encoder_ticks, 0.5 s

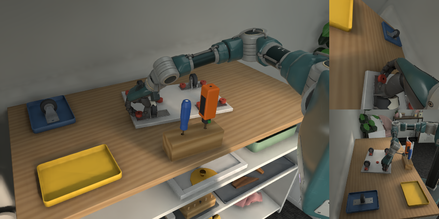R joints 89 59 -101 101 54 -55 39, 604 -256 39, 4 -21 -98, 97 23 -1, 22, tips 18 29 124, 23 67 125, 5 66 125, -9 40 61, -21 40 56. Torso joints 608. Base. Camera 232 443 557, 30 -79 -54, -93 -37 3
3057,2718,902,3200,2660,1425,2493,22,18,29,124,23,67,125,5,66,125,-9,40,61,-21,40,56,608,0,0,2048

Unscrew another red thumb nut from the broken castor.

3045,2605,917,3153,2593,1133,2903,28,17,26,124,24,69,125,5,69,125,-10,40,62,-21,39,56,610,0,0,2048
